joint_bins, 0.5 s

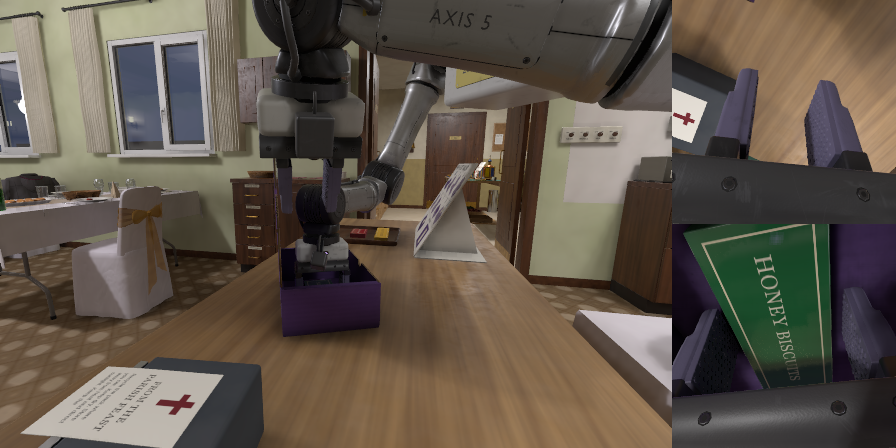R joints 21 6 -46 81 19 -91 -37, 436 -35 16, 0 0 -100, 99 -16 0, 74. L joints 41 35 -43 95 69 -94 -58, 522 190 229, -6 -34 -94, -99 17 0, 35. Torso joints 459. Base. Camera 614 524 262, -34 -92 -18, -94 35 0

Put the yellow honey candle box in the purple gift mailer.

129 129 129 140 130 116 130 201 128 128 128 128 128 128 128 96 128 128 128 128
